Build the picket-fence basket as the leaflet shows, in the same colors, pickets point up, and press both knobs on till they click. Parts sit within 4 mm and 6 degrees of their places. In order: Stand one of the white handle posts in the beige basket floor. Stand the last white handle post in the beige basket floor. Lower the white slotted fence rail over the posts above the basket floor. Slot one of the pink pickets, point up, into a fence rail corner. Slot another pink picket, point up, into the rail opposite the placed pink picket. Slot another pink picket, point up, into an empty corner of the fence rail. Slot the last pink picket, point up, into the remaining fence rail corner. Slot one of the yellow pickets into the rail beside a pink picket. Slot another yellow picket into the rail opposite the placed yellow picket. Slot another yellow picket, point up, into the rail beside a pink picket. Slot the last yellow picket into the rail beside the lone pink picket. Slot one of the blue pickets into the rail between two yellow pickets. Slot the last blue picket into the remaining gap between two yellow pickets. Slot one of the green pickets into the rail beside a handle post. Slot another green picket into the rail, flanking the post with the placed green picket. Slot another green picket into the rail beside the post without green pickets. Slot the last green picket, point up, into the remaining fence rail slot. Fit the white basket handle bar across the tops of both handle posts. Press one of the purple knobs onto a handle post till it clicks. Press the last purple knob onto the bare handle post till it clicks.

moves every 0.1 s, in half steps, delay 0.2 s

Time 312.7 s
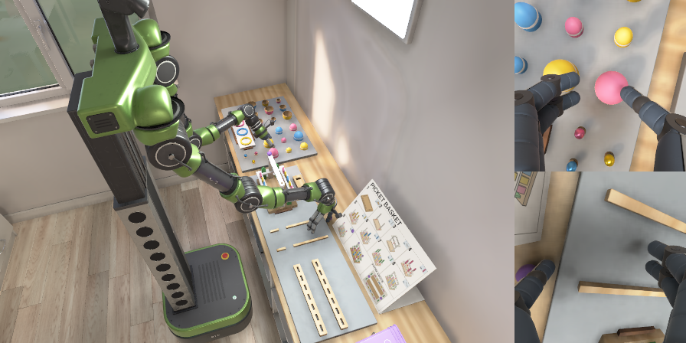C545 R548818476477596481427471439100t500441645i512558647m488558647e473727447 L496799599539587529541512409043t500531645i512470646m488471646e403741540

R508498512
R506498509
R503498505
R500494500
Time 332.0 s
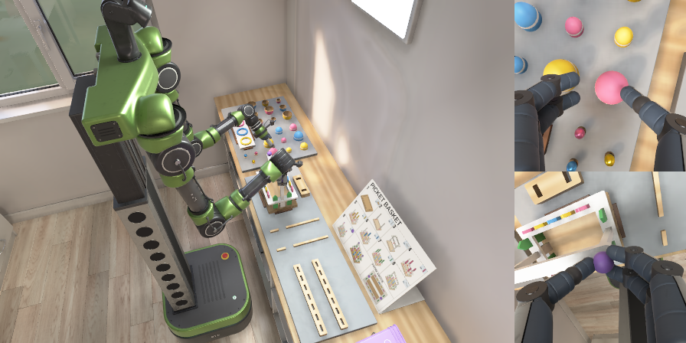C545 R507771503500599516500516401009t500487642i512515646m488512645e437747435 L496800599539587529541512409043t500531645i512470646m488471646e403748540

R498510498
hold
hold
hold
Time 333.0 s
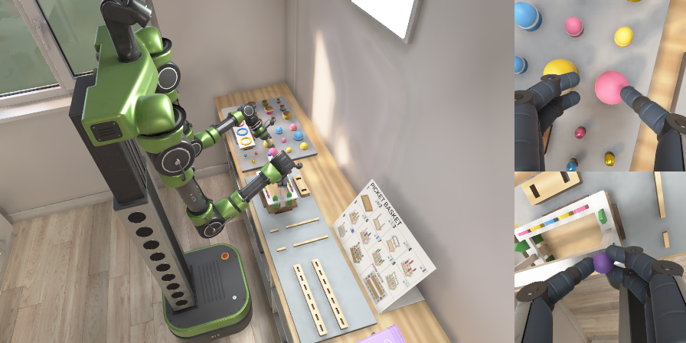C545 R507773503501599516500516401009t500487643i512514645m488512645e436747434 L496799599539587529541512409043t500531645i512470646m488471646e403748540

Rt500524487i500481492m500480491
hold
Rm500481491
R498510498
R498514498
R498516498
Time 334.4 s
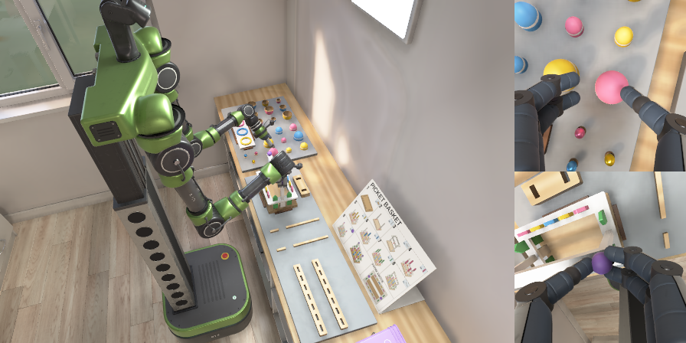C545 R507774503501599516500516401008t500486643i512512644m488510644e436747434 L496799599539587529541512409043t500531645i512470646m488471646e403748541

R498470498
R498462500t500522489i500481491
R496470499t500516493i500484493m500486494
Rt500514494i500485494
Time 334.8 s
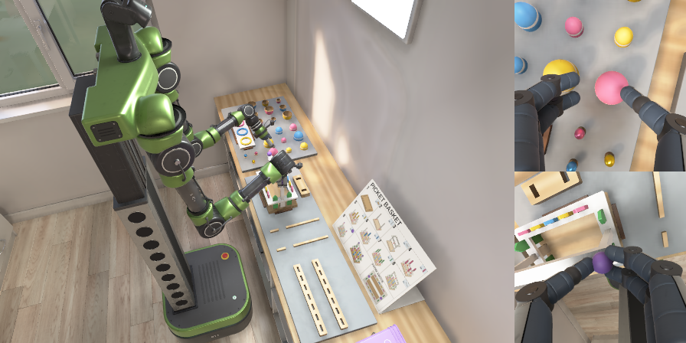C545 R507772503500599515500515401009t500486643i512513645m488511645e437747435 L496800599539587529541512409043t500531645i512470646m488471646e403748541

hold
hold
R500498498
hold
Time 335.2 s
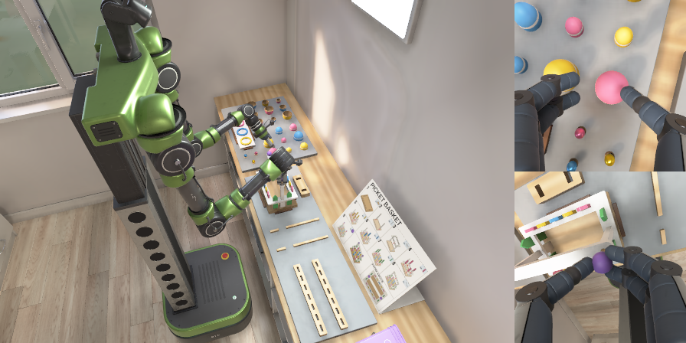C545 R507768503500599516500516401009t500486643i512514645m488511645e437747435 L496799599539587529541512409043t500531645i512470646m488471646e403748540

R500500498
R502504500
R502508502
R502510502
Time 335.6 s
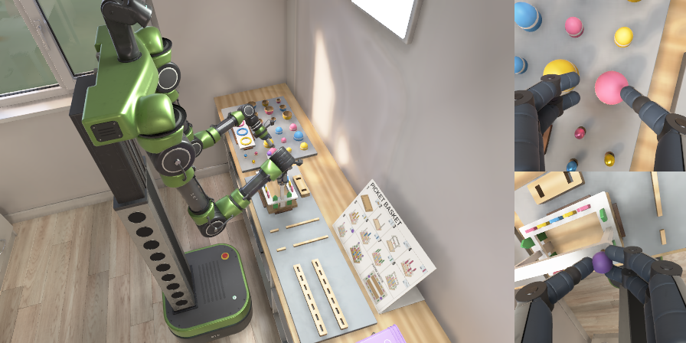C545 R507768503500599516500516401009t500486643i512514646m488511645e438747435 L496800599539587529541512409043t500531645i512470646m488471646e403748540

R500512500
R498512498
R498512498
R498512498
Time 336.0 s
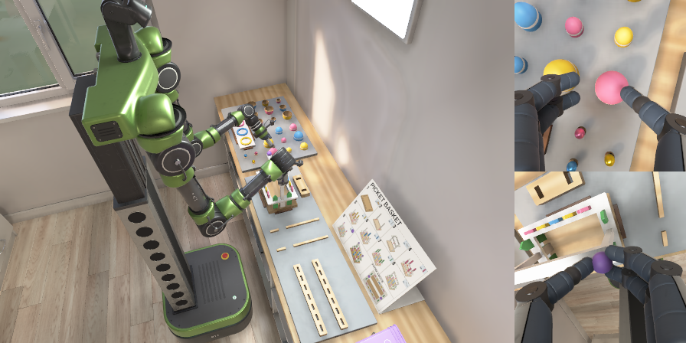C545 R507770503500599516500516401009t500486643i512514646m488511645e438747435 L496800599539587529541512409043t500531645i512470646m488471646e403748540

R498510500
hold
R498498498t500516493i500483492m500485493
R498498498t500517492i500482491m500484492
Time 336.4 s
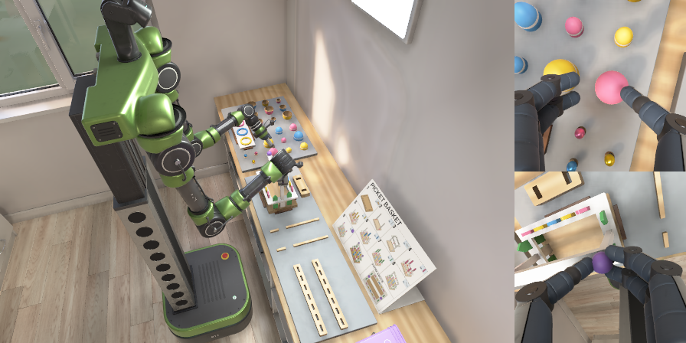C545 R507772503500599516500516401009t500486643i512514645m488511645e437747435 L496799599539587529541512409043t500531645i512470646m488471646e403748540

Ri500482492
hold
hold
hold
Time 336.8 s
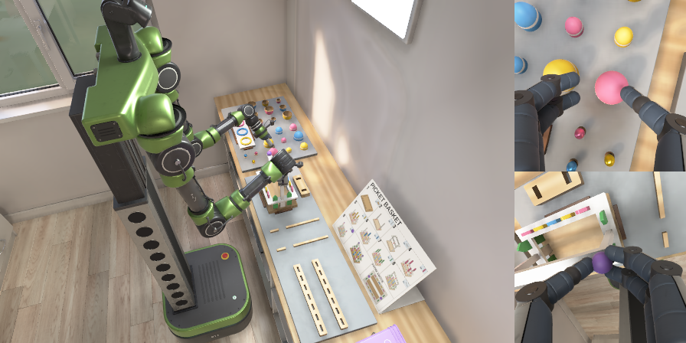C545 R508772503500599516500516401009t500486643i512513645m488511645e437747435 L496800599539587529541512409043t500531645i512470646m488471646e403748540

R498504500t500515494i500484493m500486494
R498506500
hold
R498506498t500517492i500482492m500484493
Rt500520490i500480490m500482491
Rt500523488i500478489m500480490
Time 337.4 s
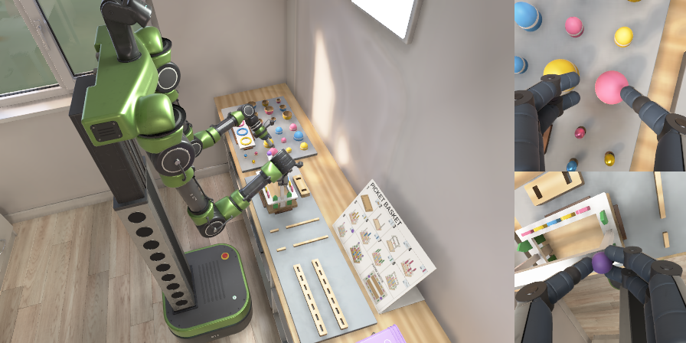C545 R507772503500599516500516401009t500486643i512513645m488511645e437747435 L496799599539587529541512409043t500531645i512470646m488471646e403748540

hold
hold
R498500498t500522489
hold
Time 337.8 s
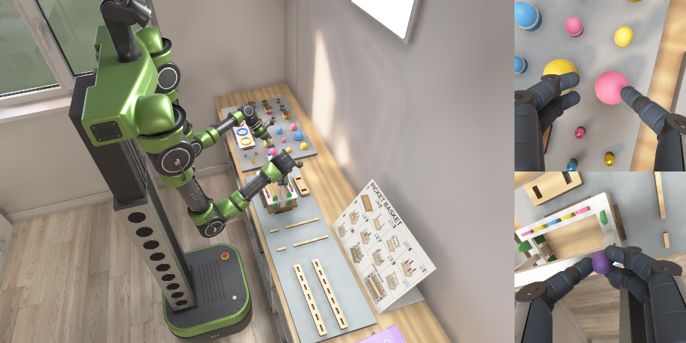C545 R508772503500599516500516401008t500486643i512513645m488510645e437747435 L496800599539587529541512409043t500531645i512470646m488471646e403748540

hold
R498500500
R498498498
hold
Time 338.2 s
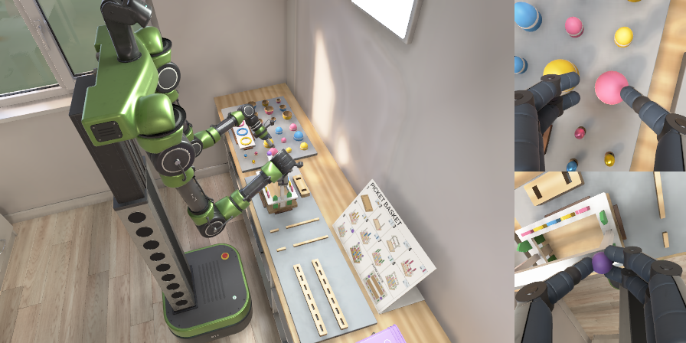C545 R508772503500599516500516401008t500486643i512513645m488510645e437747435 L496800599539587529541512409043t500531645i512470646m488471646e403748540

R498500498
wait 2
Rt500512495i500488495m500490496
Rt500500501i500499500m500499500
Rt500499500i500501500m500501500
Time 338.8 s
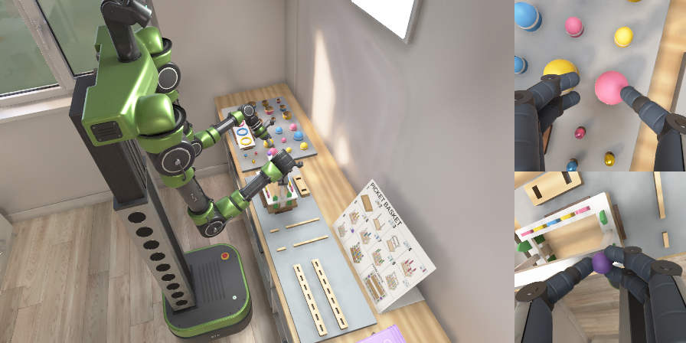C545 R508772503500599516500516401008t500486643i512513645m488510645e437747435 L496799599539587529541512409043t500531645i512470646m488471646e403748540

Rt500498500i500503500m500503500
Rt500497499i500504500m500504500
Rt500491500i500510500m500512500
Rt500487502i500513501m500516501
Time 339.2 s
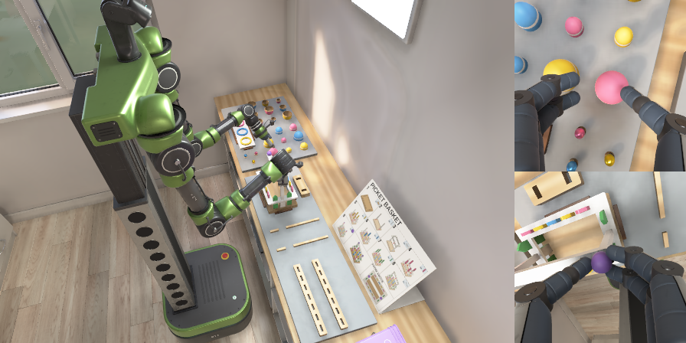C545 R507772503500599516500516401014t500483643i512516645m488513645e437747435 L496800599539587529541512409043t500531645i512470646m488471646e403748540

Rt500491502i500510501m500512501
hold
Rm500502501
Rt500499500
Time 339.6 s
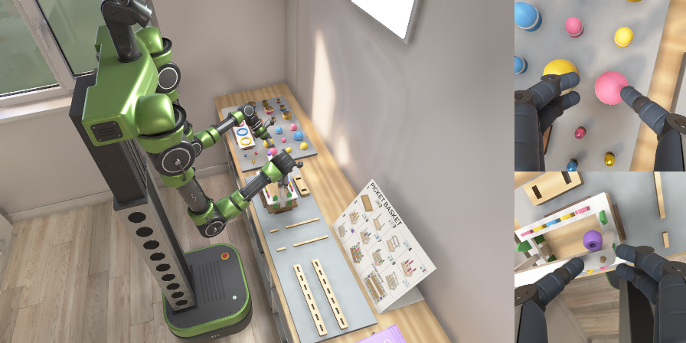C545 R508772503500599516500516401038t500472645i512527646m488527646e437747435 L496799599539587529541512409043t500531645i512470646m488471646e403748540

hold
hold
R498496500
R498492500498508500500
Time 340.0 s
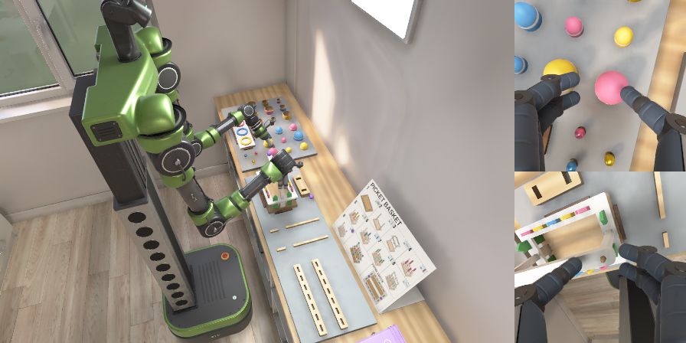C545 R508772503500599516500516401040t500471645i512528646m488528647e437747435 L496800599539587529541512409043t500531645i512470646m488471646e403748540

R498486500496522501500
R496484499493536503500
R496482499491546502500
R496482497489548502500
